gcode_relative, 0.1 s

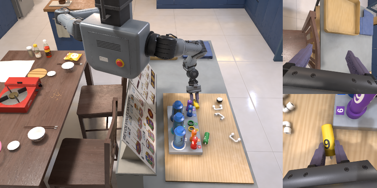R 389 -366 32, -40 -29 -87, -59 81 0, 28. L 609 327 329, 52 -22 -83, 19 -91 36, 94. Base. Camera -1018 -620 1304, 68 33 -65, 42 -91 -2

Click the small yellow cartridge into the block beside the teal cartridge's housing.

T1 G91 G1 X-1.0 Y0.1 Z15.0 A0.5 B0.4 C0.5 S0.0
